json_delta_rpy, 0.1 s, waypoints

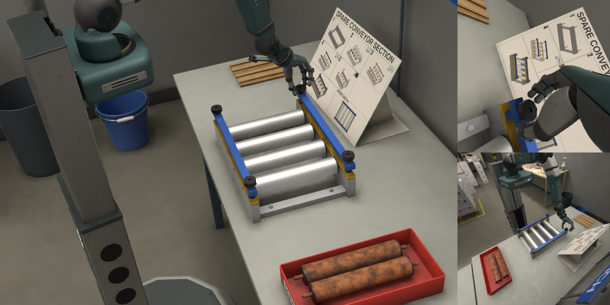R 646 91 137, 8 -18 -98, 92 38 1, 49, tips 15 15 124, 24 78 125, 6 79 125. Base. Camera -208 -1425 1220, 28 75 -60, 89 -44 -12

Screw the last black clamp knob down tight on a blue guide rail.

{"arm": {"position": {"x": -0.9, "y": 1.5, "z": 0.2}, "rotation": {"roll": -4.6, "pitch": -2.0, "yaw": 6.6}, "thumb": {"thumb_x": 0.2, "thumb_y": 0.3, "thumb_z": 0.0}, "index": {"index_x": 0.0, "index_y": 0.4, "index_z": 0.4}, "middle": {"middle_x": 0.0, "middle_y": -0.1, "middle_z": 0.0}}}
